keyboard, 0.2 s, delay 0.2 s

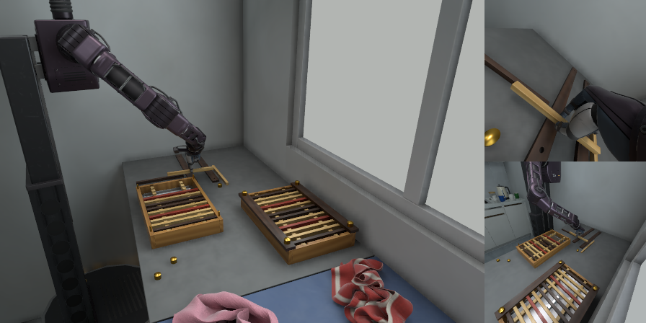R -221 570 1302, -1 100 2, -30 -3 95, 1, tips 13 30 104, 14 48 105, 5 38 53, -8 35 48, -17 33 45. Base. Camera 614, 0 38 92, 100 1 0

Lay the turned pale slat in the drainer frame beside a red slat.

> a8 r16 s36 q1 x1
